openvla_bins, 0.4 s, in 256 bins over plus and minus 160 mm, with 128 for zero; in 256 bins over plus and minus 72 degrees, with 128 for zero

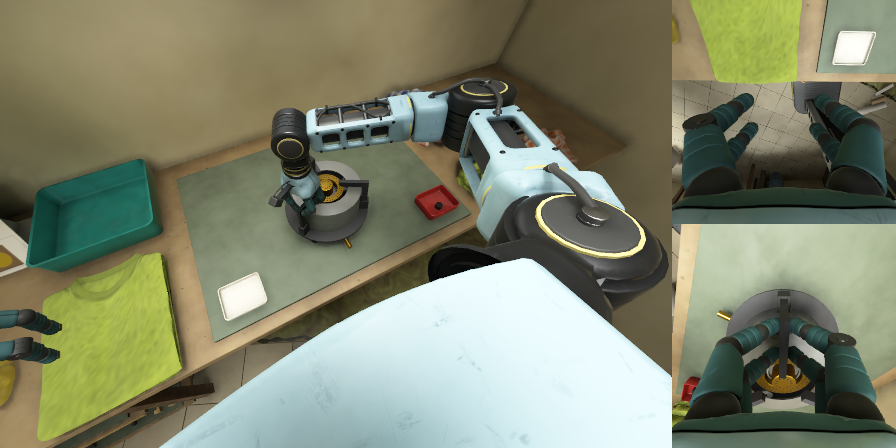R -79 -48 621, 0 49 87, -85 -45 25, 5, tips 19 -10 130, 19 11 131, -19 9 131, -19 -12 131. L -407 168 305, 2 50 87, 89 -41 22, 62, tips 19 39 131, 19 -39 131, -19 -39 131, -19 39 131. Base. Head -34 59. Camera 662, 0 -51 -86

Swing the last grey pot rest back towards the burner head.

128 128 128 128 128 128 51 128 121 128 128 136 128 128 136 129 128 119 129 128 128 128 128 128 128 140 128 128 128 128 128 128 128 128 128 128 128 128 128 128 128 128 128
